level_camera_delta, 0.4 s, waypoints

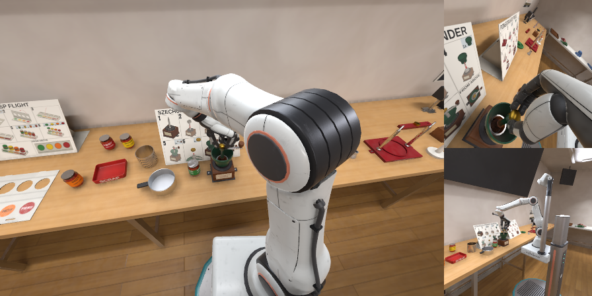R 2 535 504, 0 100 -2, 99 0 16, 19, tips 22 45 176, 33 86 177, 9 85 177, -14 59 80, -31 59 73. Base. Head -1 48. Camera 1551, 0 74 67, 100 0 0

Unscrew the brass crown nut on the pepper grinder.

R503501501501407501485t501518495i499494498m500495498r499502499l501500500 B500500500
